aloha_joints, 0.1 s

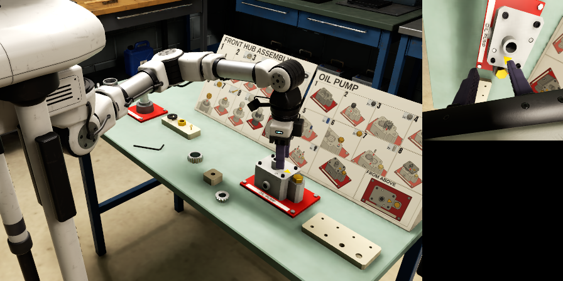R joints -15 94 79 103 85 97 158, 643 -302 136, 3 -5 -100, 92 39 1, 46. Torso joints 633. Base. Camera -131 -783 717, 62 59 -51, 69 -72 1
[-0.269, 1.646, 1.384, 1.806, 1.484, 1.688, 2.764, 0.42, 0.633, 0.000, 0.000, 0.000]

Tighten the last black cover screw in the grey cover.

[-0.368, 1.660, 1.315, 1.941, 1.510, 1.630, 2.568, 0.72, 0.633, 0.000, 0.000, 0.000]
